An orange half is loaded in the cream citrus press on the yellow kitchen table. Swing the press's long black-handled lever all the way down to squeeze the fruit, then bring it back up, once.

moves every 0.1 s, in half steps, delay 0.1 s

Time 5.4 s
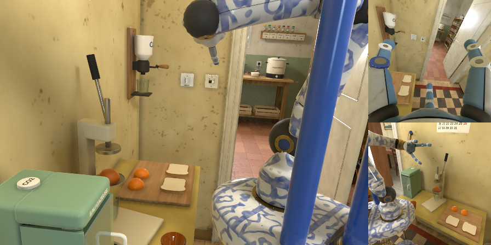C517 R524493462517506598594527482142t500418647i571541647m429541647e594477404

hold
R494500500497500503500t500506500i495497500m505497500
R487502501493500510500t500512500i490494500m510494500
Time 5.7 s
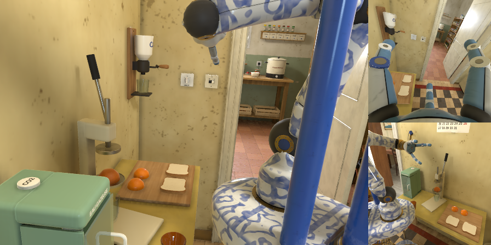C517 R524493462517507598594528482142t500420647i569540647m431540647e594477404

R476502504487500518500t500511500i490494500m510494500
R467504503482498525500t500509499i491495499m509495499
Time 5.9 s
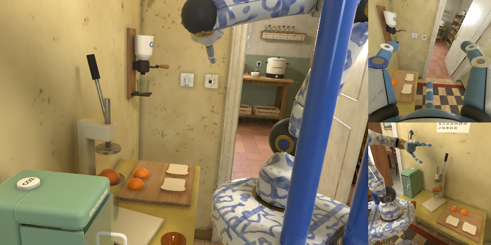C517 R521493462516513598592533480126t500429647i562535647m438535647e592477405

R463504505481498529500t500506500i491495500m509495500
R463504505478498529500t500505500i490495500m510495500
